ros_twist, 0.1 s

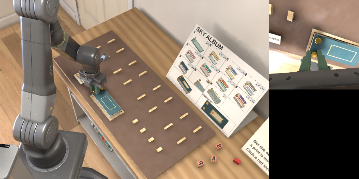R 383 -115 73, 0 0 -100, -38 -93 0, 15. Base. Camera -429 -420 1208, 59 9 -80, 15 -99 0

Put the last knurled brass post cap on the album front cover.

twist: {linear: {x: 0.004, y: 0.001, z: -0.015}, angular: {x: 0.00, y: 0.00, z: 0.00}}
gripper: {position: 0.009}
cmd_vel: {linear: {x: 0.000, y: 0.000}, angular: {z: 0.00}}
